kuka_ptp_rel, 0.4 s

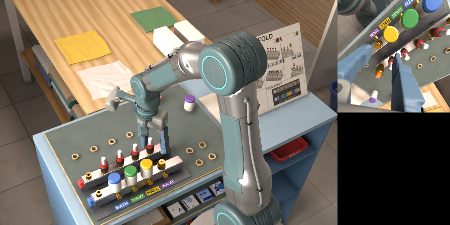R joints -7 14 124 1 42 60, 442 52 142, -1 1 -100, 80 59 0, 53. Torso joints 214. Base. Camera -330 502 1172, 59 -40 -70, -52 -85 5

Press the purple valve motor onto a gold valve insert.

PTP_REL {A1 10.66, A2 6.36, A3 -9.93, A4 -0.02, A5 3.56, A6 -15.87}
GRIP(48.6)
